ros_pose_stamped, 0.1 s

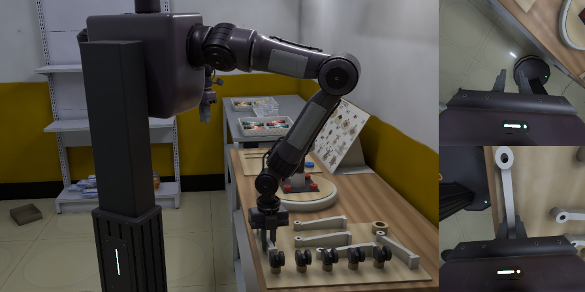R 111 -337 25, 1 0 -100, 59 -81 0, 13. L 519 104 279, 0 0 -100, -44 -90 0, 25. Base. Camera -927 -746 693, 84 46 -30, 47 -88 -3
right_pose: {position: {x: 0.1109, y: -0.3373, z: 0.0254}, orientation: {x: 0.951, y: 0.308, z: 0.002, w: 0.001}}
right_gripper: {position: 0.0134}
left_pose: {position: {x: 0.5192, y: 0.1037, z: 0.2790}, orientation: {x: -0.974, y: 0.224, z: 0.001, w: 0.001}}
left_gripper: {position: 0.0248}
base: {forward: 0.0000, left: 0.0000, turn_left: 0.000}

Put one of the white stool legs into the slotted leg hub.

right_pose: {position: {x: 0.1113, y: -0.3368, z: 0.0487}, orientation: {x: 0.951, y: 0.308, z: 0.003, w: 0.001}}
right_gripper: {position: 0.0003}
left_pose: {position: {x: 0.5191, y: 0.1038, z: 0.2791}, orientation: {x: -0.974, y: 0.224, z: 0.001, w: 0.001}}
base: {forward: 0.0001, left: 0.0001, turn_left: 0.000}
